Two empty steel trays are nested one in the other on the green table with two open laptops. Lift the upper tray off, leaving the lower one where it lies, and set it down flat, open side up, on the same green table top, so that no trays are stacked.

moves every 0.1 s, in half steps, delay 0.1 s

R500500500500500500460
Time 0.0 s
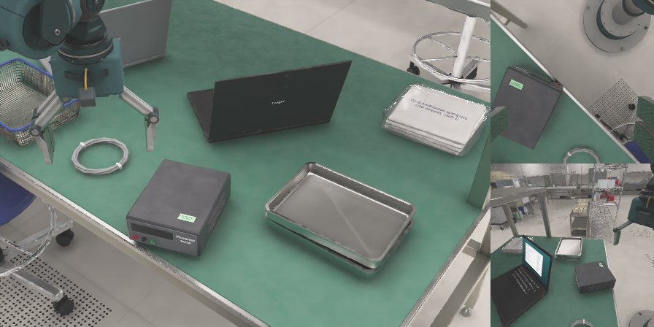C539 R440686482500600500401500486164e364520379

R518504499500496500460
R545510498500490500460
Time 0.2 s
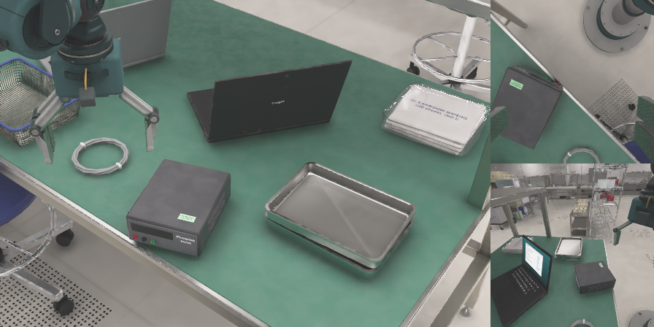C539 R441686482500600500401500486164e364520379

R571516499500484500500
R590518499498480498500
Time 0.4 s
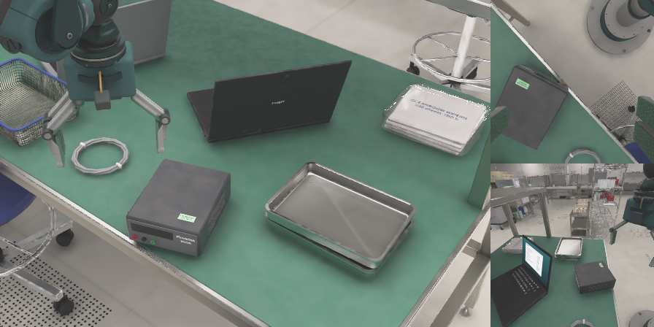C539 R447687482499600500402499481157e366520382

R600520499498478498460
R602522499498476498460
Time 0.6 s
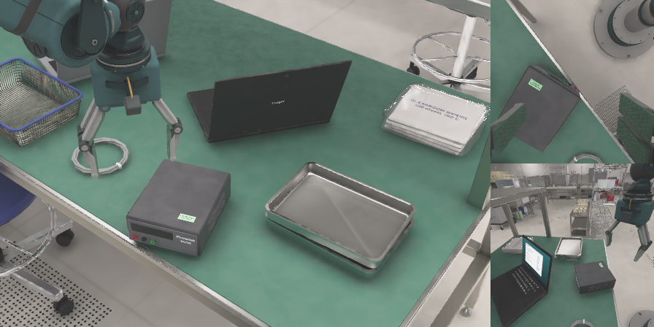C539 R458689482499600501404499472124e372520388

R604522499499476496460
R604522499499476496460
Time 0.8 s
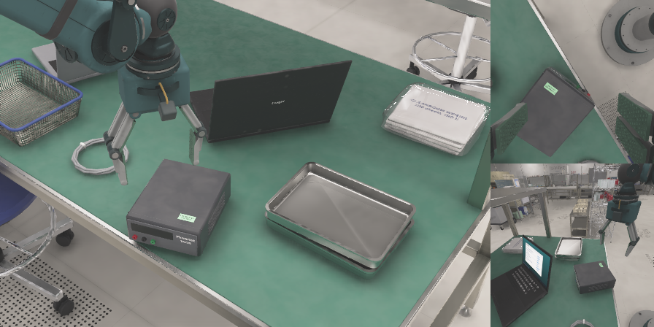C539 R469692481498600501407498463124e379522394

R602522497499476496460
R602522499499476494460
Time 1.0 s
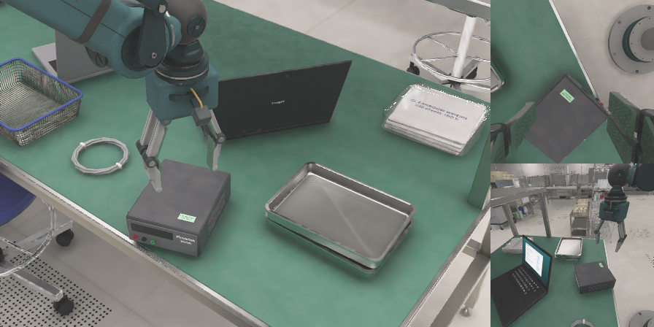C539 R480694481498600501411498455091e387523399

R604520499499476494460
R604520499499476496460
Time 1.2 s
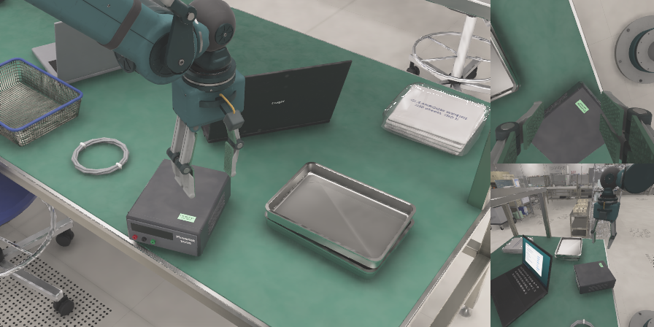C539 R492697481498600501415499447073e394526403

R604522499499476496474
R604522499499476496500
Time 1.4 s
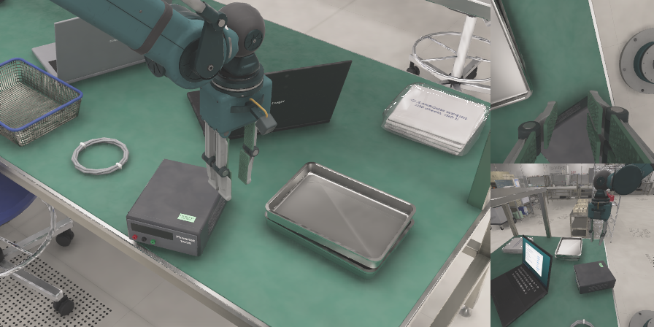C539 R503699481498600500421499439038e402528407

R602522499499478496500
R600522499501478496500
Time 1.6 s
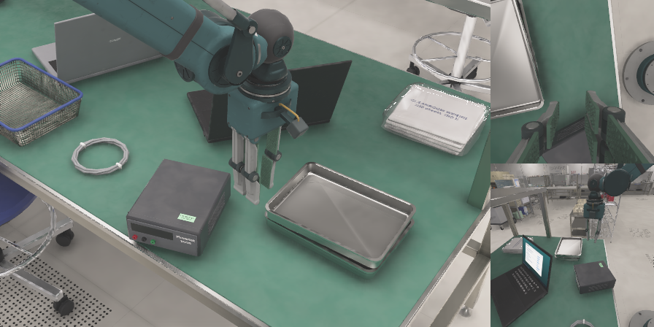C539 R515702481498600500427499432038e410532410

R594520500501478496500
R586518500499480496500
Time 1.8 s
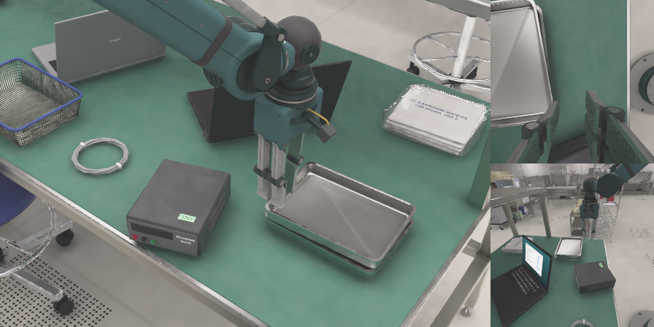C539 R525704480498600500433499426038e418535413

R573514500499484496500
R561512499501486496500
